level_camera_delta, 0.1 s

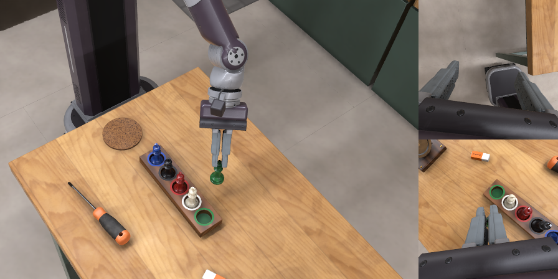R 91 952 630, -1 79 -62, -100 1 3, 9. L 288 860 1074, 0 95 -31, -94 -10 -34, 94. Camera 1084, 6 81 58, 100 -7 0

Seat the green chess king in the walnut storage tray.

R492507453499513499491 L500500500500500500500
